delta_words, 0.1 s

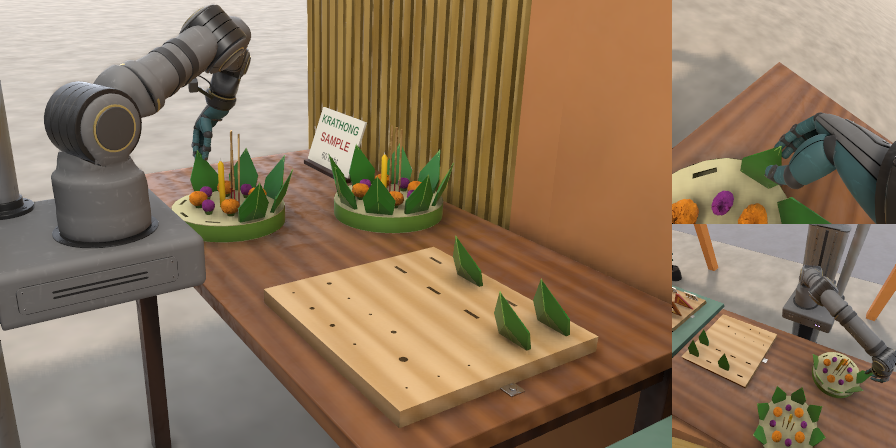R -285 422 1484, -5 90 -43, -50 35 79, 20, tips 13 23 104, 18 56 105, 4 56 105. Base. Camera 507, 0 36 93, 100 0 0

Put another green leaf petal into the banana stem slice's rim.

R right 1 up 40 away 10 tipaway 0 open 1t500500500i500500500m500500500 B500500500
